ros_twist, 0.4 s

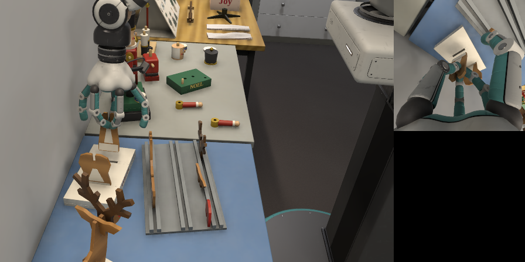R 679 201 121, 3 18 -98, 0 98 18, 4, tips 0 -7 146, 70 -23 147, 7 10 143, -6 9 143, -70 -23 147. Base. Camera 454 952 637, 3 -82 -57, -100 -8 6

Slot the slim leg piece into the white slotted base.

twist: {linear: {x: 0.008, y: 0.007, z: -0.044}, angular: {x: 0.00, y: -0.01, z: 0.01}}
gripper: {position: 0.000}
thumb: {thumb_x: 0.000, thumb_y: 0.000, thumb_z: 0.000}
index: {index_x: 0.000, index_y: 0.000, index_z: 0.000}
middle: {middle_x: 0.000, middle_y: 0.000, middle_z: 0.000}
ring: {ring_x: 0.000, ring_y: 0.000, ring_z: 0.000}
little: {little_x: 0.000, little_y: 0.000, little_z: 0.000}
cmd_vel: {linear: {x: 0.000, y: 0.000}, angular: {z: 0.000}}
